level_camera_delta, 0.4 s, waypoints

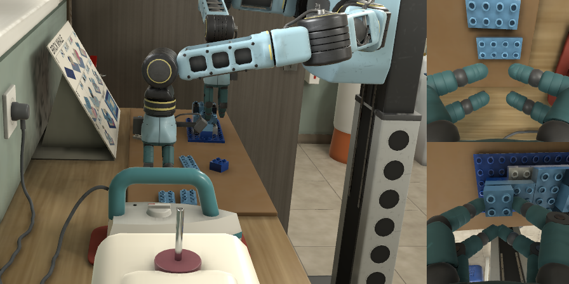R 29 426 1529, 1 100 3, -6 -3 100, 25, tips 18 -19 130, 19 21 131, -19 5 125, -19 -5 125. L -83 449 1114, 0 100 0, 11 0 -99, 19, tips 19 18 109, 19 -17 108, -19 -17 108, -19 17 108. Base. Camera 506, 2 31 95, 100 -6 0

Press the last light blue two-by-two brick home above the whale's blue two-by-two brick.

R500503499500501500485t500526488i500459475m500479486r500521487 L500500500500500500501t500501500i500499501m500499501r500501501 B500500500
